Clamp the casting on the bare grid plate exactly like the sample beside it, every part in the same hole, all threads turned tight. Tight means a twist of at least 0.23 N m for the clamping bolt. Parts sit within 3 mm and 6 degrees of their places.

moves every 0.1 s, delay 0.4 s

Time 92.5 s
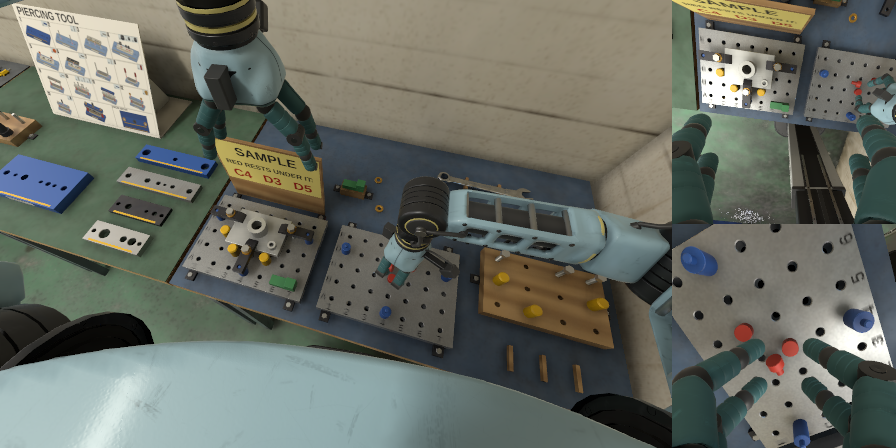C561 R536637301504600496432500427029t519477631i519523631m481523631r481477631e605574276 L479565315500600500599500486112t519566631i519434631m481434631r481566631e407526298

R500501499501501500500
hold
hold
R500506499
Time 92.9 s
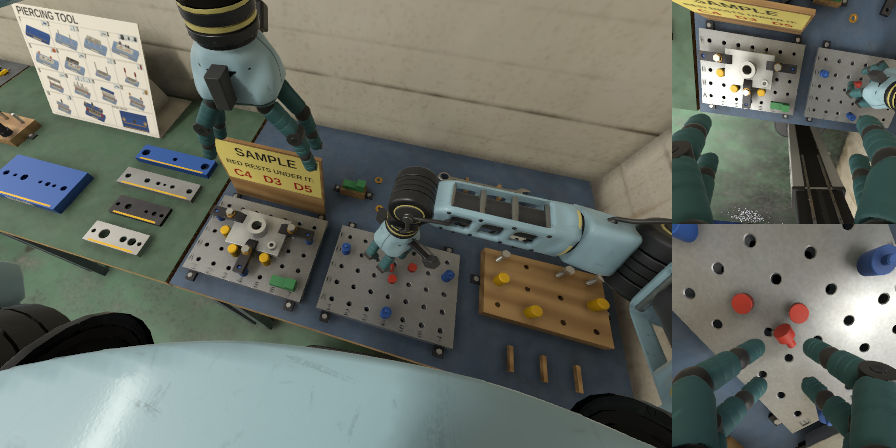C561 R532640308500600499422500437029t519477631i519523631m481523631r481477631e602577277 L479565314500600500599500486112t519566631i519434631m481434631r481566631e407526298

R499513499
R499516499
R500516499
R500514499
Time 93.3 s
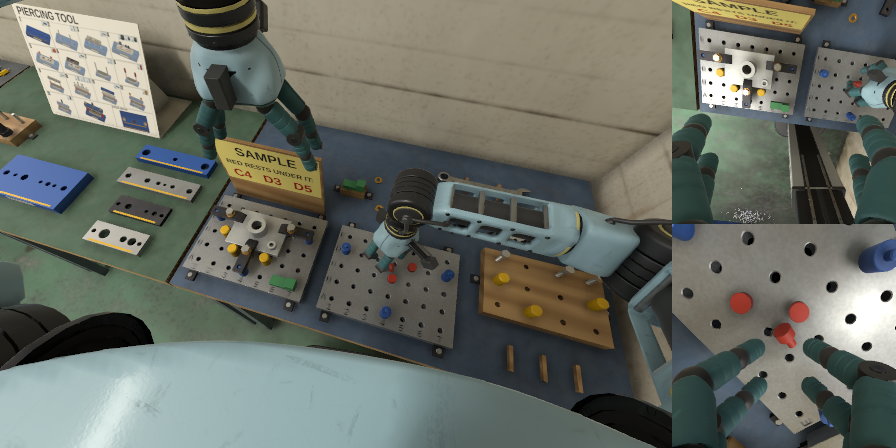C561 R532640308500600500421500438029t519477631i519523631m481523631r481477631e602577277 L479565314500600500599500486112t519566631i519434631m481434631r481566631e407526298

R500513499
R500509499
hold
hold
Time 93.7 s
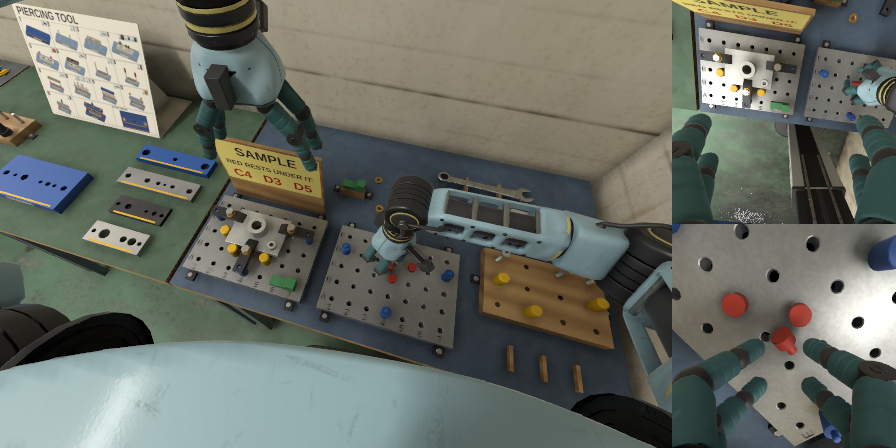C561 R532645308500600500421500438029t519477631i519523631m481523631r481477631e601579277 L479565314500600500599500486112t519566631i519434631m481434631r481566631e407526298

hold
Rt500506500i500494500m500495500r500506500
Rt500512500i500488500m500489500r500512500
Rr500511500
